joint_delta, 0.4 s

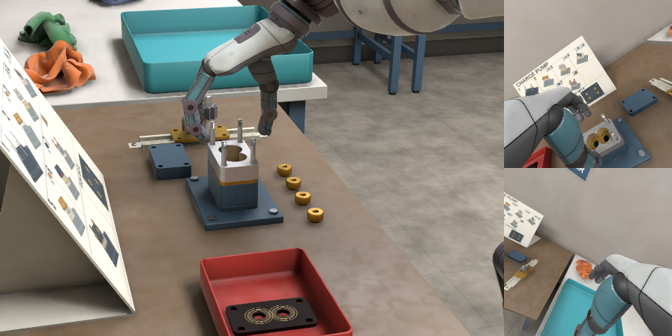R joints 29 106 -4 127 85 -58 42, 545 -429 445, 0 0 -100, 100 0 0, 119, tips 21 -14 152, 30 130 154, 6 130 155. L joints 91 49 -94 112 35 -71 83, 705 163 132, 3 0 -100, -99 -13 -3, 77, tips 21 -9 153, 34 -107 155, 9 -106 155. Torso joints 524. Camera 837 1342 585, -12 -91 -40, -99 13 1

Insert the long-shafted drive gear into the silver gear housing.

R498500501500499500500500 L514503508509520487490499t500500500i500500500m500500500
